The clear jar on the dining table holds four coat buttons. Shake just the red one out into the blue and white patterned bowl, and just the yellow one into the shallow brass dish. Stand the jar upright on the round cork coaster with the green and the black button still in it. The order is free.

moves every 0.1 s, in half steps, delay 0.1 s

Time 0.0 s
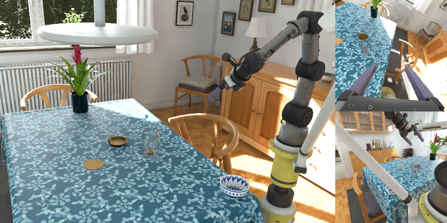C521 R559595547472565570579474555080e632522538

hold
R495504502498496501500
R484510509496488502500
R473518514495478504500
R464526518493472505500
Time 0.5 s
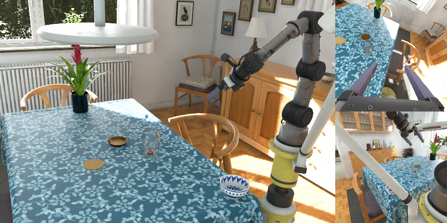C521 R556597549465566566574477563080e634522540

R459530520491468504500
R457530521491466504500
R457530521491466504500
R458532523490466502500
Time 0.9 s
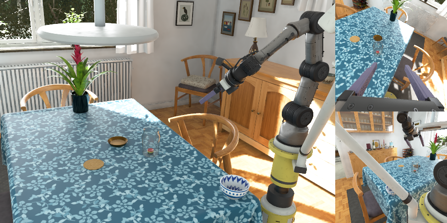C521 R546603554448569551557483580080e637522543

R456534524489466500500
R452534525490466502500
R452538525490466502500
R452540525492466501500
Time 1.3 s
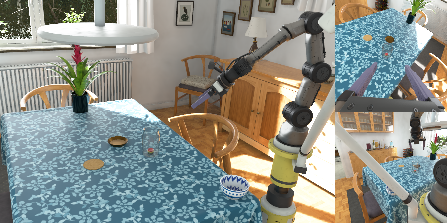C521 R536611559437572531535490593080e633523543

R449540529495466502500
R448542530493466503500
R448544530493466505500
R447546532495468509500
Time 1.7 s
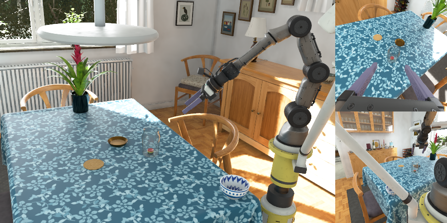C521 R524621565431571510510496599080e622529548

R445548533497468512500
R443552534496470515500
R443556534495472518500
R441560535495472519500
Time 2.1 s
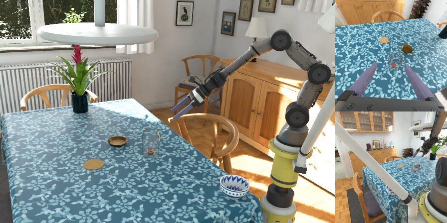C521 R512633573424564490487499599080e611545557

R447558532495478519500
R457552526495484518500e445564548
R469540518497490512500
R481528513
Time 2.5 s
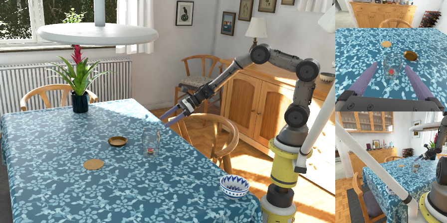C521 R503644578419554477473500596080e599559567

R492516506499498503500
hold
R498500501
hold
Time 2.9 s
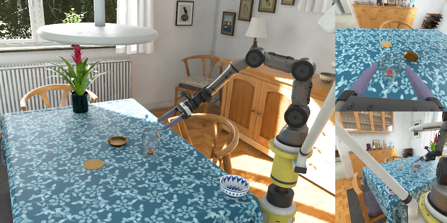C521 R502646579419553476472500596080e597561568

hold
hold
R489508496
R478518490502502499500
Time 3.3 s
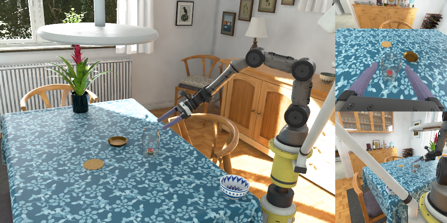C521 R501646579419553476472500596080e597562568

R468524488
R464526488
R462528488
R463526490
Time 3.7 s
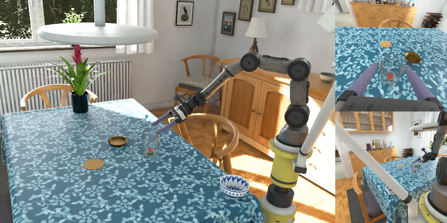C521 R493652576419554477473500596080e591567568

R467520490
R477514493
R485510496
R492506497
